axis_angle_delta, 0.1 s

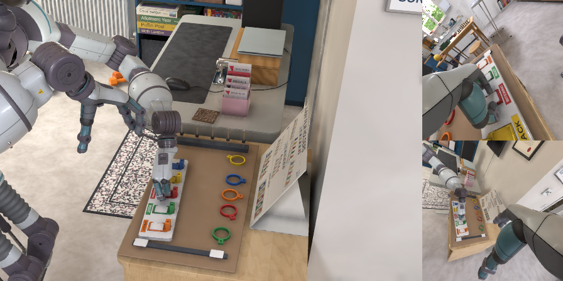R 476 -341 524, 0 0 -100, 72 70 0, 119, tips 21 -14 152, 30 130 154, 6 130 155. L 557 63 27, 12 6 -99, 0 100 6, 12, tips 24 -35 134, 26 -79 135, 9 -55 81. Camera 739 -1412 1230, -2 84 -55, 100 4 3

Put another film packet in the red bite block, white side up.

right position: 0.0 0.0 0.0; thumb: 0.0 0.0 0.0; index: 0.0 0.0 0.0; middle: 0.0 0.0 0.0
left position: -0.2 -0.2 -0.1; rotation: -0.53 0.85 0.00 3.0; gripper: 0.0; thumb: 0.0 -0.3 -0.2; index: 0.1 0.4 -0.2; middle: 0.0 0.0 0.0
